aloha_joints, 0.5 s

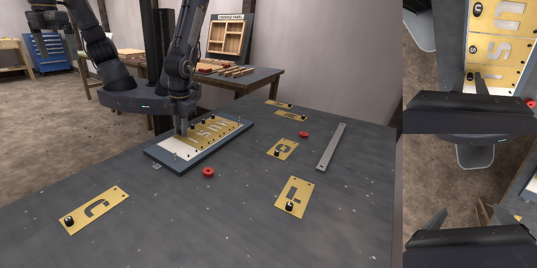R joints -34 14 -5 100 -17 76 34, 382 -98 279, 0 0 -100, 0 100 0, 110. L joints 10 23 -6 130 -41 25 -3, 328 282 32, 2 0 -100, 41 91 1, 24. Torso joints 542. Base. Camera 920 524 372, -84 -24 -48, -27 96 0
[0.179, 0.410, -0.111, 2.274, -0.718, 0.442, -0.057, 0.22, -0.586, 0.251, -0.082, 1.741, -0.293, 1.335, 0.600, 1.00, 0.542, 0.000, 0.000, 0.000]

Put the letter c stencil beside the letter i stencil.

[0.141, 0.341, -0.035, 2.155, -0.569, 0.612, -0.038, 0.27, -0.585, 0.252, -0.082, 1.740, -0.293, 1.335, 0.600, 1.00, 0.542, 0.000, 0.000, 0.000]
